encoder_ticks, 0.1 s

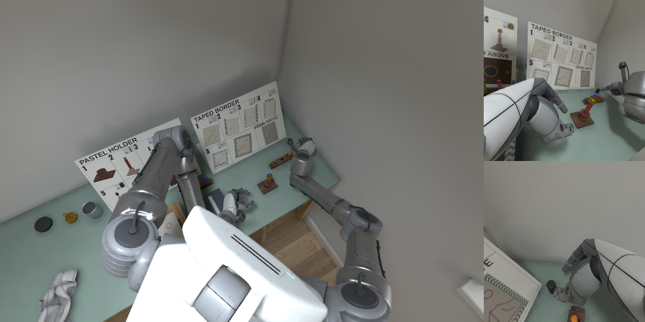R joints 43 23 -72 63 -10 -47 151, 786 -84 57, 49 49 -72, 70 -71 0, 22, tips 14 24 134, 16 78 136, 7 47 80, -11 43 71. L joints 67 25 -140 124 -13 -106 -150, 431 53 113, 49 -58 -64, -76 -64 0, 13, tips 15 -30 134, 17 -71 136, 7 -47 80, -11 -43 71. Torso joints 822. Base. Camera 57 -23 1139, 46 13 -88, 28 -96 0
2543,2308,1230,2763,1930,1515,3770,22,14,24,134,16,78,136,7,47,80,-11,43,71,2813,2336,451,3464,1900,843,347,13,15,-30,134,17,-71,136,7,-47,80,-11,-43,71,822,0,0,2048

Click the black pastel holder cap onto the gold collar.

2546,2282,1235,2715,1921,1537,3773,22,14,24,134,16,77,136,7,47,81,-11,44,72,2814,2336,451,3465,1900,843,346,13,15,-30,134,17,-71,136,6,-46,79,-11,-43,71,821,0,0,2048
